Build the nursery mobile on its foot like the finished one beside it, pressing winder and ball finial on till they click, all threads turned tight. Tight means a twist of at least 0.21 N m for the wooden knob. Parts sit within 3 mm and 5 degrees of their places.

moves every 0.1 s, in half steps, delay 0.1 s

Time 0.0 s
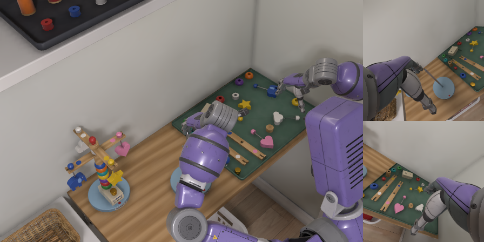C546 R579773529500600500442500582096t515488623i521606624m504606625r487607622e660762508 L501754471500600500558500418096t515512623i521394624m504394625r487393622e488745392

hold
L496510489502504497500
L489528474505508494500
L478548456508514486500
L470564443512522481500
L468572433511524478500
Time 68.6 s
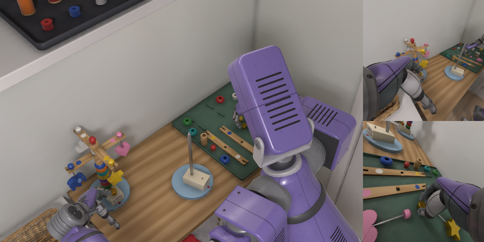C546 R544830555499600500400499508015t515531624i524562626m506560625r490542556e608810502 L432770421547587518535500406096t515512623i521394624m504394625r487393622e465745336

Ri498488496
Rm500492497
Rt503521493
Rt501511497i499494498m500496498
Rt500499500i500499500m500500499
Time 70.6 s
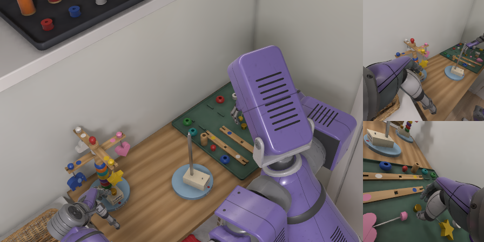C546 R543823555499600500400499508034t514522624i524572626m507571625r490540566e608808504 L432770421547587518535500406096t515512623i521394624m504394625r487393622e465745336

R500472500499498497500
R500486500
R500494500
hold
hold
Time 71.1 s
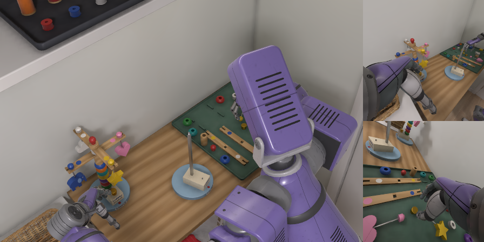C546 R544818555500600500400500507034t514522624i524572626m507571625r490540566e608806508 L432770421547587518535500406096t515512623i521394624m504394625r487393622e465745336

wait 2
R502524501500502500500e496512485
R503546499
R503556499
R502548501
R500536500
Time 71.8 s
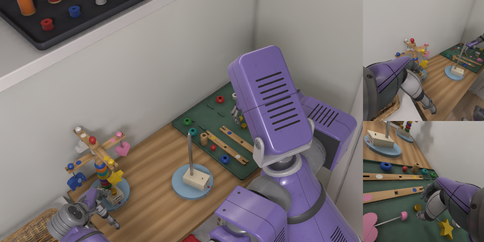C546 R544824555500600500400500508034t514522624i524572626m507571625r490540566e608808504 L432770421547587518535500406096t515512623i521394624m504394625r487393622e465745336

R500522500
R500510500
hold
hold
hold
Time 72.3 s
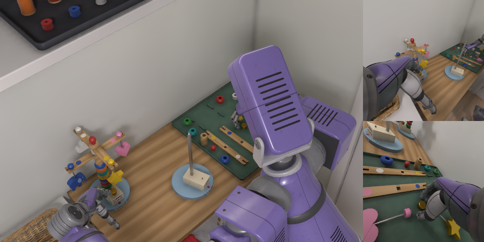C546 R544831555500600500400500508034t514522624i524572626m507571625r490540566e608810502 L432770421547587518535500406096t515512623i521394624m504394625r487393622e465745336

Rt501505500i500493499m500496500
hold
Rt500505500i500494500m500496500
Rt500504500i500496500m500496500
Rt500504500i500496500m500496500
Rt500504500i500495500m500496500
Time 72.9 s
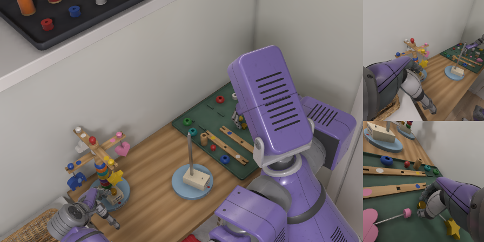C546 R544830555500600500400500508021t515528624i524564625m507566625r490540566e608810502 L432770421547587518535500406096t515512623i521394624m504394625r487393622e465745336

Rt500502500i500497500m500496500
Rt500499500i500501500m500496500
Rm500495500
Rt501510498i499495499m500498499r500500499
Rt501517496i499491498m499496498r500500497
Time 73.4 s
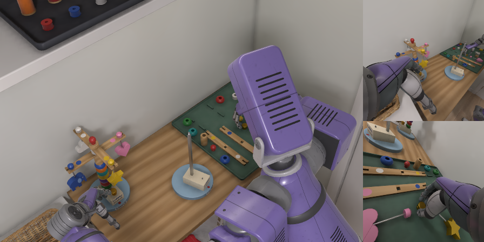C546 R544830555500600500400500508019t515528625i524563626m507561626r490540566e608810502 L432770421547587518535500406096t515512623i521394624m504394625r487393622e465745336

Rt501513496i499493498m499498498
R500492500t501513496i499493498m500496498r500500497
R500474500t501514495i498492497m500494497r500500497
R500468500t501515495i498491497
R498480499r500500497
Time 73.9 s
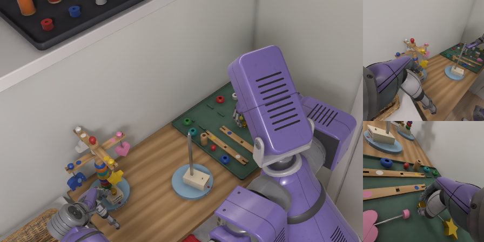C546 R544827555500600500400500508015t515531624i524561625m506562625r490540562e608809503 L432770421547587518535500406096t515512623i521394624m504394625r487393622e465745336

R496502498
R498520499t502516495m500493497r500501497
R500526500i498491497
R500520500t502517495i498490497r500501498
R500512500r500501498
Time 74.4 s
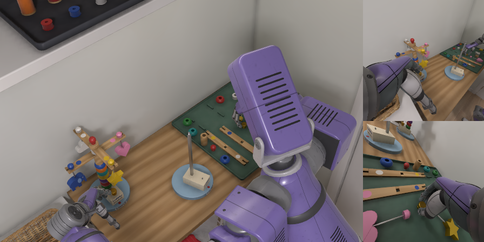C546 R544829555500600500400500508015t514531624i524561625m506562625r490541558e608809502 L432770421547587518535500406096t515512623i521394624m504394625r487393622e465745336

hold
Rt503518495m499492497r500501499
Rt503518494i498489496r500501499
Rt503519494
hold
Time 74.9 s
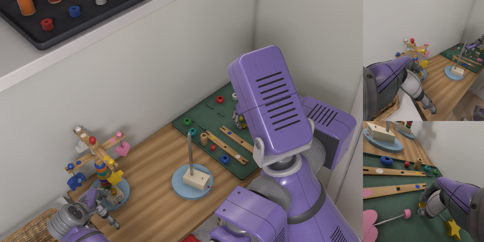C546 R544830555500600500400500508015t515531624i524561626m506561625r490543556e608810502 L432770421547587518535500406096t515512623i521394624m504394625r487393622e465745336

hold
Rt501510497i499494498m500496498
Rt500499500i500499500m500499500
Ri500501500m500501500
Rt500499500i500502500m500502500
Rt500499500i500503500m500503500
Rt500498500i500503500m500503500
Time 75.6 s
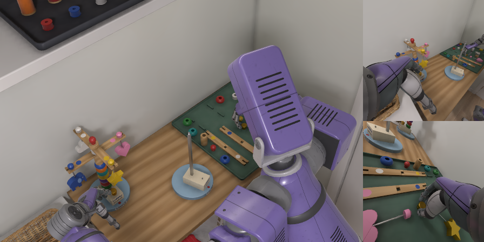C546 R544830555500600500400500508018t515529624i524562626m505563625r490543555e608810502 L432770421547587518535500406096t515512623i521394624m504394625r487393622e465745336

Rt500492500i500509500m500508500r500498504
Rt500494500r500499505
Ri500505500m501505500r500499505
Rr500499506
Rr500499505
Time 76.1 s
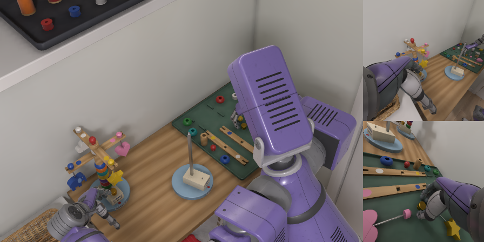C546 R544830555500600500400500508034t514522624i524572626m506571625r490542560e608810502 L432770421547587518535500406096t515512623i521394624m504394625r487393622e465745336

Rt501500500r500499504
R500488500
R500466500r500500501
R500450500
R502450501
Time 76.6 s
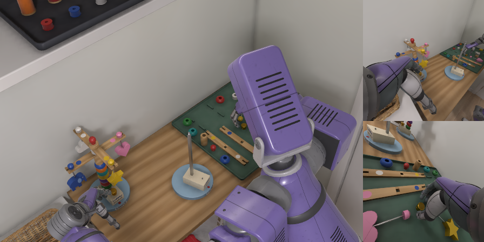C546 R543827555500600500400500508034t515522624i524571626m506571625r490540565e608809503 L432770421547587518535500406096t515512623i521394624m504394625r487393622e465745336

R502458501
R502470501
R502486501
R500494500
R500498500
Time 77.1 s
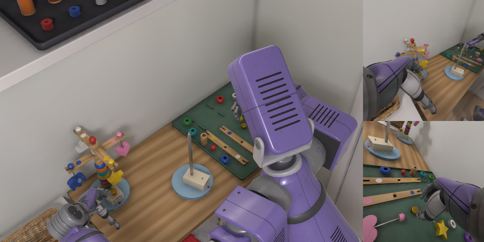C546 R544818555500600500400500508034t515522624i524571626m506571625r490540566e608806507 L432770421547587518535500406096t515512623i521394624m504394625r487393622e465745336

hold
hold
hold
R500524500
R500546500500498500500e497518477
R499556497
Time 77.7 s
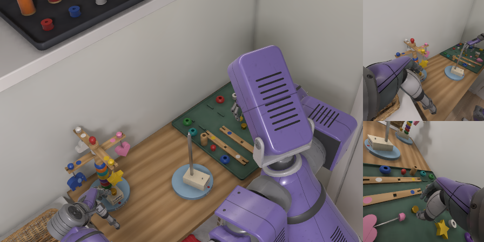C546 R544821555500600500400500508034t515522624i524571626m506571625r490540566e608806507 L432770421547587518535500406096t515512623i521394624m504394625r487393622e465745336

R500548500
R500534500
R500522500
R500512500
hold
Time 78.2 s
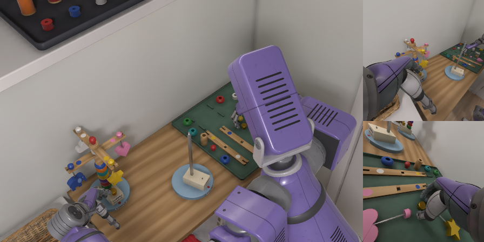C546 R544830555500600500400500507034t515522624i524571626m506571625r490540566e608810502 L432770421547587518535500406096t515512623i521394624m504394625r487393622e465745336

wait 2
Rt500505500i500494500m500496500
hold
Rt500505500i500494500m500496500
Rt500504500i500494500m500496500
Rt500504500i500494500m500496500
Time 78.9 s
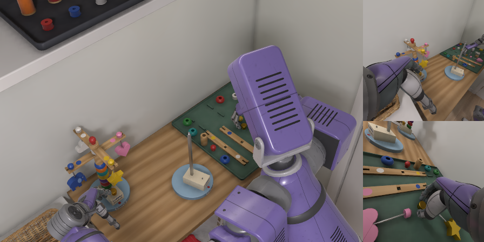C546 R544831555500600500400500507025t515526624i524566626m506568625r490540566e608810502 L432770421547587518535500406096t515512623i521394624m504394625r487393622e465745336

Rt500504500i500493499m500496500
Rt500499500i500498499m500496500
Rm500495500
Rt500503499i499498500m499500500
Rt501512497i499495499m500498499r500500499
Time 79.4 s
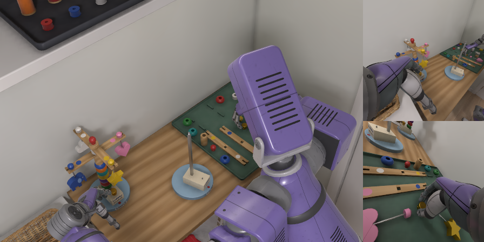C546 R544830555500600500400500507019t515528625i524561625m506562625r490540566e608810502 L432770421547587518535500406096t515512623i521394624m504394625r487393622e465745336

Rt501519495i498492498m500496498r500500497
Ri498492497m500494497
R500492500i498491497r500500497
R500474500m500493497r500500497
R500468500t502516495
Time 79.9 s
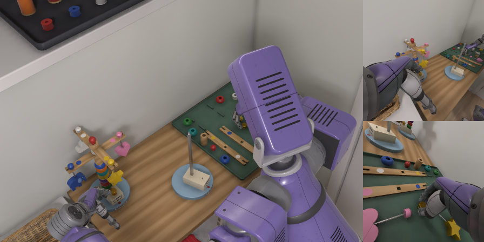C546 R544830555500600500400500507015t514531624i524560626m506563625r490540563e608810502 L432770421547587518535500406096t515512623i521394624m504394625r487393622e465745336

R500480500i499490497r500500497
R498502499m499492497
R498520499t503517495r500501497
R500526500
R500520500t503518494r500501498
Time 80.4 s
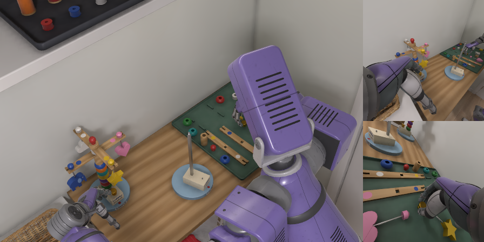C546 R544827555500600500400500507015t514531624i525559626m506562625r490540559e608809503 L432770421547587518535500406096t515512623i521394624m504394625r487393622e465745336

R500510500r500501499
R500506500t503519494i497490496m500492496r500501499
Rm500491496r500501499
hold
hold
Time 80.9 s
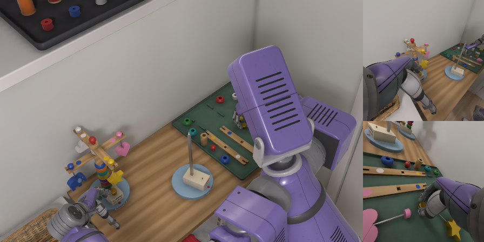C546 R544831555500600500400500507014t515531624i524559625m506562625r490542556e608810502 L432770421547587518535500406096t515512623i521394624m504394625r487393622e465745336

R500474500
R495448502502500501500t503520493i498489496
R481440507509492500500
R469446510517482501500
R459460514523474502500m500491496
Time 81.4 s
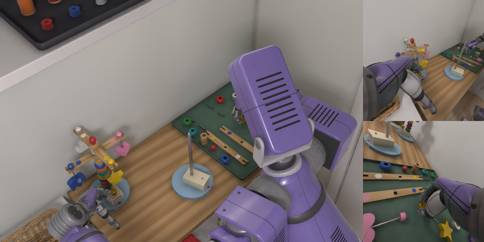C546 R542822555500600503400500505014t515531624i524559625m506562625r490543556e607807506 L432770421547587518535500406096t515512623i521394624m504394625r487393622e465745336

R453472516525470503500
R453480516525472503500
R452480518526472505500
R452480518527472508500
R455480517525472507500e474494515
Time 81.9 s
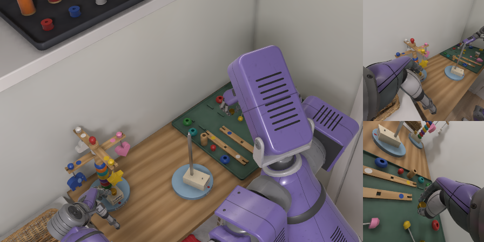C546 R530814561495597524402500480014t515531624i524559625m506562625r490543556e602803514 L432770421547587518535500406096t515512623i521394624m504394625r487393622e465745336

R458482516523472508500
R461484513520476509500
R471488511516482507500
R483492508511490505500
R492498503505494502500
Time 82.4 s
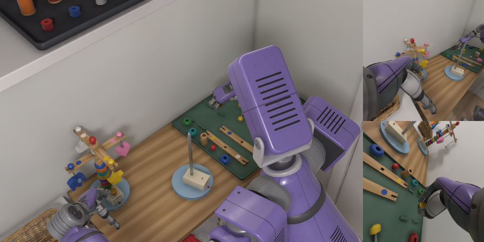C546 R519810565481590540409500458014t515531624i524559625m506562625r490543556e596801517 L432770421547587518535500406096t515512623i521394624m504394625r487393622e465745336

hold
R500500500
hold
hold
Re527480514
Ri497488495e551456527
